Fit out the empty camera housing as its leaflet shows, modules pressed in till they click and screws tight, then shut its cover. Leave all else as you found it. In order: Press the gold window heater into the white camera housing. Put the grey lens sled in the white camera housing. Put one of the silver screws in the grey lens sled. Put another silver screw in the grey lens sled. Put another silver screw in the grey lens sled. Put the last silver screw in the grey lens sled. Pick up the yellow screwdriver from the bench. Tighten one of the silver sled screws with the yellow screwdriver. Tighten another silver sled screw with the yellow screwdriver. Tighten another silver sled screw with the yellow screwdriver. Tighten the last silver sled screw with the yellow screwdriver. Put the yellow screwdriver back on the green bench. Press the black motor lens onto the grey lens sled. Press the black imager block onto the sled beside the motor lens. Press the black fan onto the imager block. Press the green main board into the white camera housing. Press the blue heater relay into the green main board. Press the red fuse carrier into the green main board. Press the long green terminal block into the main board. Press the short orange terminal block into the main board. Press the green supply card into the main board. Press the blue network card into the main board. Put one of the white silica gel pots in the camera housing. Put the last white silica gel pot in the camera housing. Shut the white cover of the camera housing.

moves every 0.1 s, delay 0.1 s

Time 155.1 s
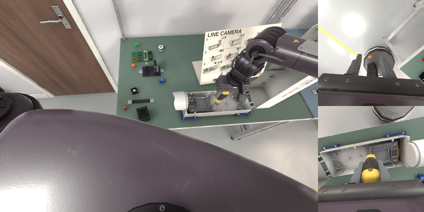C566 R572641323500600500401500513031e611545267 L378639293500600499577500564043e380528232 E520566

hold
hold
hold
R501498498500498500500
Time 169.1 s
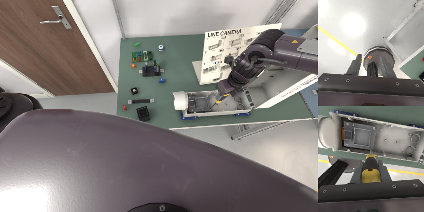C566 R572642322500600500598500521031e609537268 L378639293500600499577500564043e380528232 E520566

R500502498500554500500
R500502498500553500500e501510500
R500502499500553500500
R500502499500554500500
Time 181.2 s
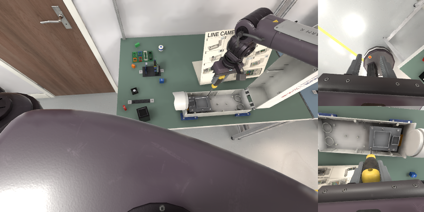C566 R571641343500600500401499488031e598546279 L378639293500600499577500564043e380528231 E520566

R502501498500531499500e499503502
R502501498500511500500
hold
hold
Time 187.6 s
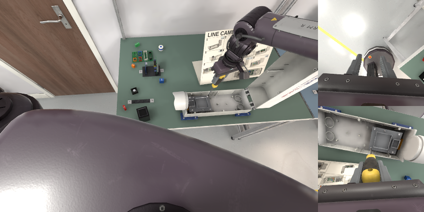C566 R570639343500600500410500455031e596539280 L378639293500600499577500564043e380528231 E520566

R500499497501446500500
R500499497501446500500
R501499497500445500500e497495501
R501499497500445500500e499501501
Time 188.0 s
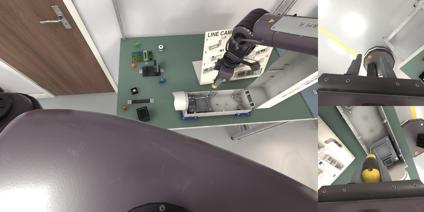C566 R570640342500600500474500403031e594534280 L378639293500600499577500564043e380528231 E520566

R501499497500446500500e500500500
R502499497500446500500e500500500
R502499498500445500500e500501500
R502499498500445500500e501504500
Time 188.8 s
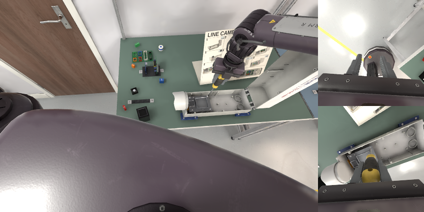C566 R570639341500600500599500486031e595534280 L378639293500600499577500564043e380528231 E520566

R502499499500445500500e497500502
R501499499500446500500e499502501
R501499500500446501500e499502501
R502500500500449500500e497500502
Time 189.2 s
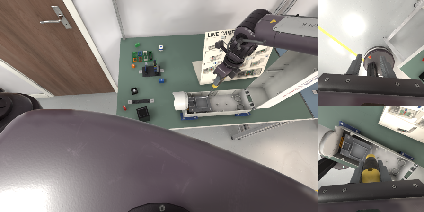C566 R571640342500600500576500565031e595534280 L378639293500600499577500564043e380528231 E520566

R501503499501468500500
R500505499500493500500
R501504498500523500500
R501502497501545500500
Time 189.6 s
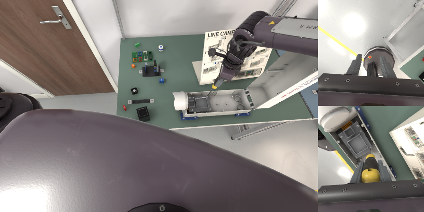C566 R571641342500600499538501592031e594535281 L378640293500600499577500564043e380528231 E520566

R501502497501554500500
R501502498500557500500
R500502498500557500500e501512500
R500502498500556499500
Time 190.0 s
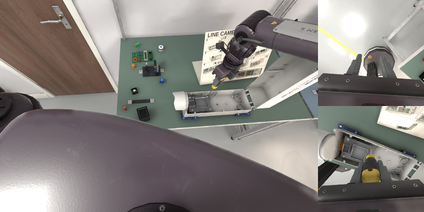C566 R571641342500600499591501541031e597541279 L378639293500600499577500564043e380528232 E520566

R500502498500556499500
R500502498501557500500
R501502498501556500500e500505500 Le499501502
R501502499500556500500e497500502 Le499502502
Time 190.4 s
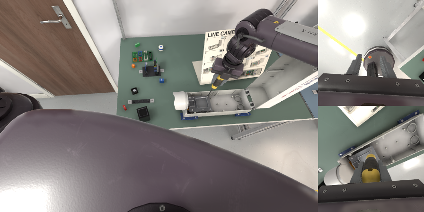C566 R570641342500600500591500458031e599546278 L378639293500600499577500564043e381528231 E520566

R500502500500556499500e496502503
R500502500500557499500e496501504 Le500498502
R501502500500557499500e497501503
R501502500500556499500e497502503
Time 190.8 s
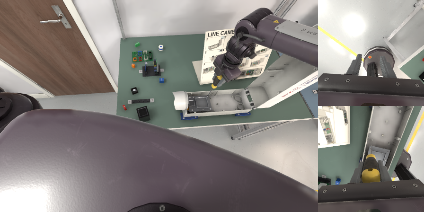C566 R570641342500600500527500404031e598545279 L378639293500600500577500564043e381528231 E520566

R502502499500556500500e499503501
R502502499500557500500e498502500
R502502499500556500500e496499503 Le499501502
R502502499500556499500e497502502
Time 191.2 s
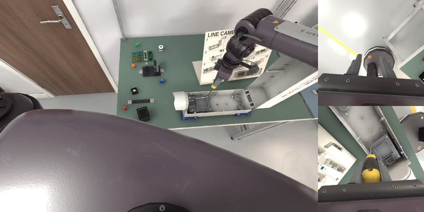C566 R570641343499600500445500416031e598546279 L378639293500600499577500564043e380528232 E520566

R502502499500556499500e497502501
R503502499500557500500e498501500
R503502498500557500500e499502500
R502502498500552500500
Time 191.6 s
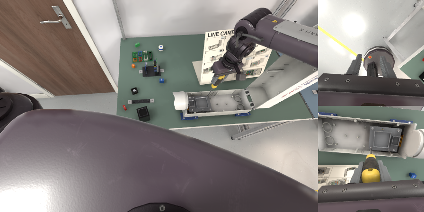C566 R570641343500600500401500487031e598546279 L378639293500600499577500564043e381528232 E520566

R502502498500532500500
R501502498500512500500
R501502498
hold
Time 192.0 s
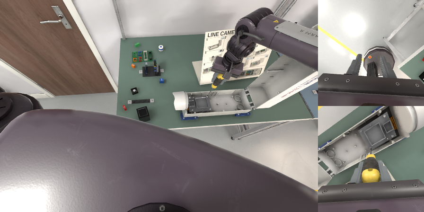C566 R571641343500600500407500536031e598548279 L378639293500600499577500564043e380528232 E520566

R501501498500500500500
R501498498500497500500
R501495498500491500500e499492502
R500494498500473500500e496481503
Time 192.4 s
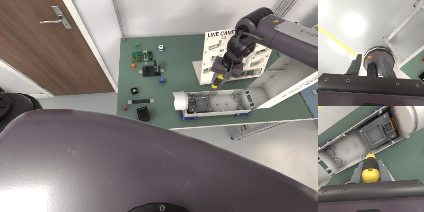C566 R571641343500600500405500532031e598547279 L378639293500600499577500564043e380528231 E520566

R499496498500455500500e493481504
R499498498500447500500e495490503
R499499498500446500500
R499500498500446500500e493487503
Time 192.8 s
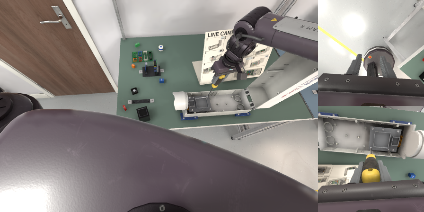C566 R570640343500600500406500465031e596541280 L378640293500600499577500564043e380528231 E520566

R500500497500446500500
R500498497500446500500
R500498497500445501500
R501499497500445501500e499497500
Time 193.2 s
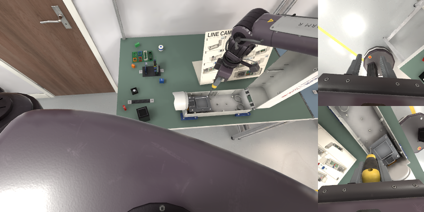C566 R570640342500600499464500407031e594535280 L378639293500600499577500564043e380528231 E520566

R501499497501445500500e503504499
R502500497501445500500e501503500
R502500497500446500500e500500500
R501499498500446500500e498499501
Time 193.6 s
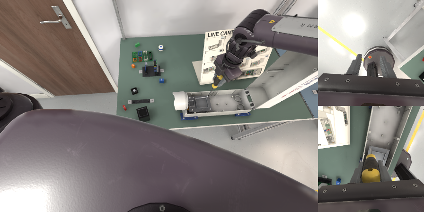C566 R570640342500600500546500411031e595535280 L378639293500600499577500564043e380528231 E520566

R502499498500445500500e498499501
R502499498500445500500e500501500
R502499498500446500500e500500500
R502499499500446500500e498499501
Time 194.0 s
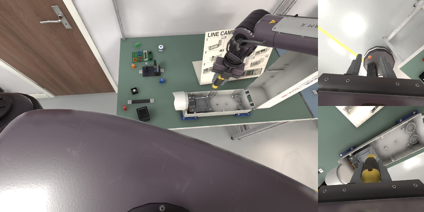C566 R571640341500600500597500476031e595534280 L378639293500600499577500564043e380528231 E520566

R502499499500445501500e501504500
R502499499500445501500e501503500
R502499499500445500500e498499501
R501499500501445500500e497500502
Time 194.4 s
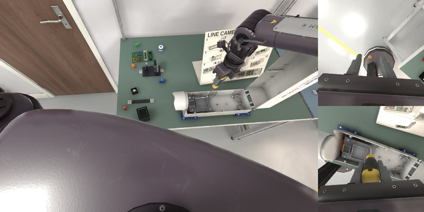C566 R571640342500600500582500557031e595535280 L378639293500600499577500564043e380528231 E520566

R501500500500449500500e497501502
R501503499500469500500
R500506499500494500500e500511502
R500504498500523500500e504515500
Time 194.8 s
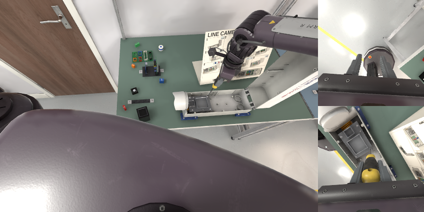C566 R571641342500600500537500593031e594534280 L378639293500600499577500564043e380528231 E520566

R501502497501545500500e506514498
R501502497501554500500
R501502498500556500500
R501502498500556500500e503512499
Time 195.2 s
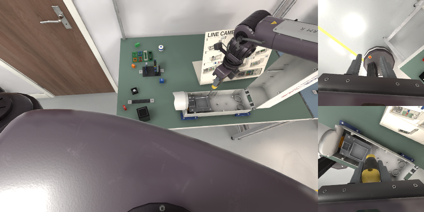C566 R571641342500600500586500550031e597540280 L378639293500600499577500564043e380528232 E520566

R500502498501557500500
R500502498501556499500
R500502499500556499500e498507502
R501502499500557500500e498502501
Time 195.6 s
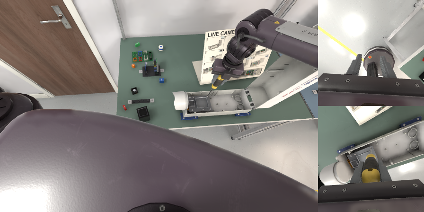C566 R570641342500600500595500468031e599546279 L378639293500600499577500564043e381528232 E520566

R500502499500557499500e498500502 Le499499502
R500502499500556499500e497500503
R501502499500556499500e498502503
R501502499500557500500e498501501
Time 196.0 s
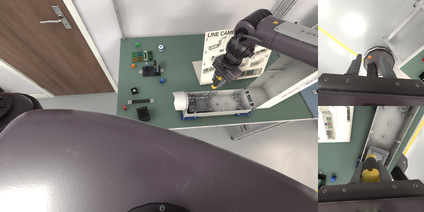C566 R570641342500600500538500407031e598546279 L378639293500600499577500564043e380528232 E520566

R501502500500557500500e497501502
R501502500500556499500e496500504
R501502499500556499500e497500503
R502502499500556500500e499503501
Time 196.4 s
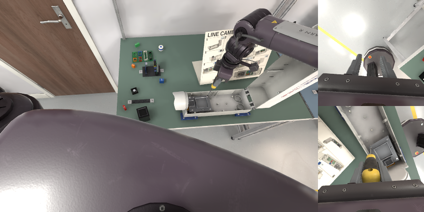C566 R570641343500600500455500411031e598546279 L378639293500600499577500564043e380528232 E520566

R503502499500557500500e498502502 Le499502502
R503502499500557500500e499503502
R502502499500556500500e498501502
R502502498500556500500e499501501
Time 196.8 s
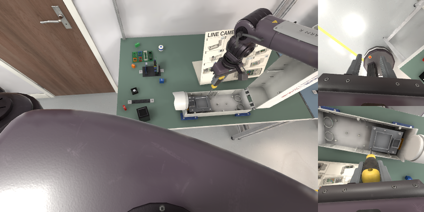C566 R570641343500600500403500476031e598546279 L378639293500600499577500564043e380528232 E520566

R502502498500552500500e499501501
R502502498500532500500
R501502498500512500500
hold
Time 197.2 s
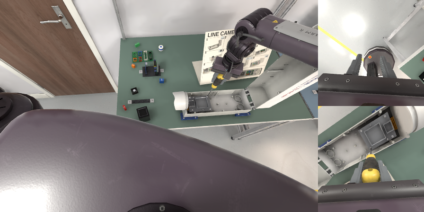C566 R571641343500600500406500535031e598546279 L378639293500600499577500564043e380528232 E520566

hold
R501498498500497500500
R501495498500491500500
R500494499500473500500
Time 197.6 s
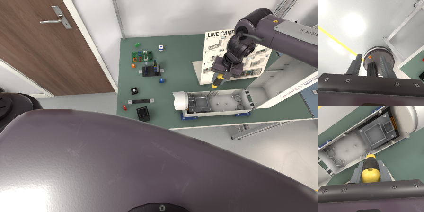C566 R571641343500600500405500532031e598546279 L378639293500600499577500564043e380528231 E520566

R499497498500455500500
R499498498500447500500e495488503
R499499498500445500500
R499499498500445500500e493485503
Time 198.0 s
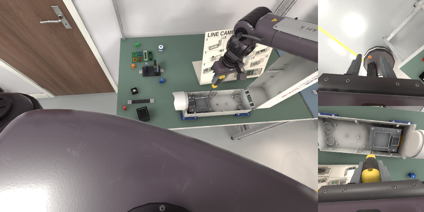C566 R570640343500600500406500465031e597542280 L378639293500600499577500564043e380528231 E520566

R500499497500446500500
R500498497500446500500
R500499497500445500500
R501499497500445500500e499497500
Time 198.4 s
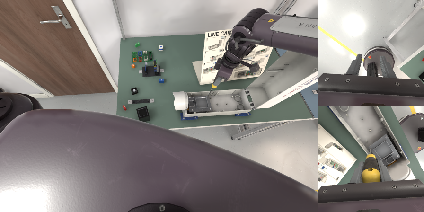C566 R570640342500600500464500407031e594536280 L378639293500600499577500564043e380528231 E520566

R501499497500446501500e501503500
R502500497500446501500e500500500
R502500497501445500500e500500500
R502499497501445500500e499501501
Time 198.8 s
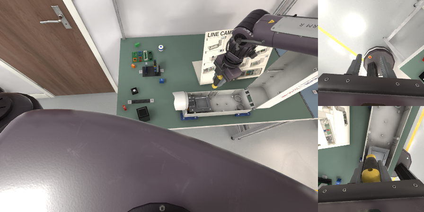C566 R570640342500600500546500411031e594535280 L378639293500600499577500564043e380528231 E520566

R502499498500445500500e498499501
R502499498500446500500e500500500
R501499498500446500500e501503500
R502499499500445500500e499502501
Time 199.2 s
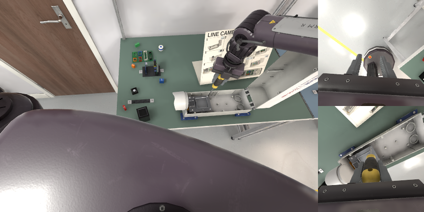C566 R571640341500600500597500475031e595534280 L378639293500600499577500564043e380528231 E520566

R503499499500445500500e498500501
R502499499500445501500e499501501
R501499500500445501500e499501501
R501499500500445500500e497500502
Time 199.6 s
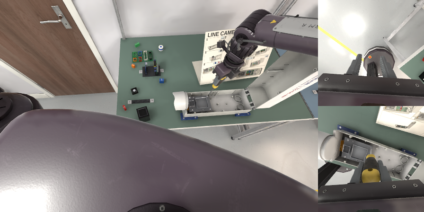C566 R571640342500600500582500557031e595535280 L378639293500600499577500564043e380528231 E520566

R501500499500449500500e498500501
R501502499500469500500
R501505499500494500500
R500504498501522500500
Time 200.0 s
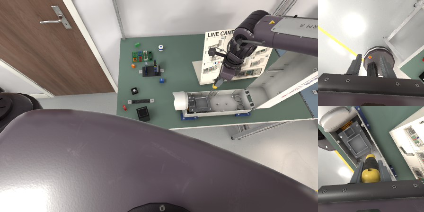C566 R571641342500600499537500593031e594535280 L378639293500600499577500564043e380528231 E520566

R501502497501545500500
R501502498500554500500
R501502498500556500500
R500502498501556500500e504513498
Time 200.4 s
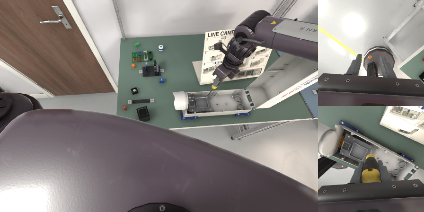C566 R571641342500600499586501550031e596539280 L378639293500600499577500564043e380528232 E520566

R500502498501556499500
R500502498500556499500
R501502499500556500500e501511500
R501502499500556500500e499504501
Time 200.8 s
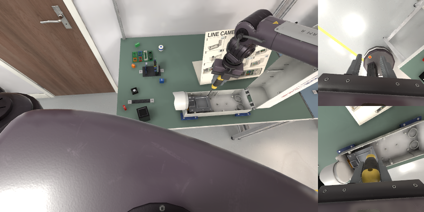C566 R570641342500600500595500468031e598545279 L378639293500600499577500564043e381528232 E520566

R500502499500557499500e497501502 Le499502501
R500502499500557499500e498504502
R500502499500556499500e497501502
R501502499500556499500e498501503
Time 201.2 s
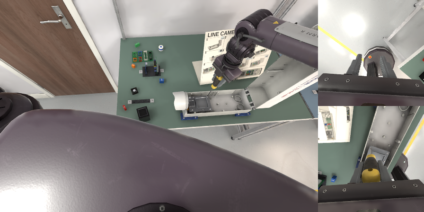C566 R570641342499600500537500407031e598546279 L378639293500600499577500564043e380528231 E520566

R501502499500556499500e497502502
R501502500500556500500e497499503
R502502500500556500500
R502502499500556499500e497502502
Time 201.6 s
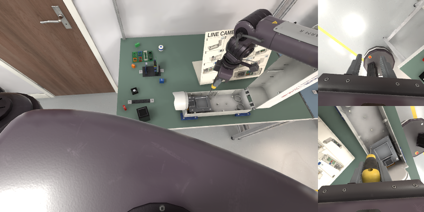C566 R570642343500600500454500411031e598546279 L378640293500600499577500564043e380529231 E520566

R502502499500556500500e498498502
R502502499500556500500e498500502
R502502499500556500500e498502501
R502502499500556500500e499505501
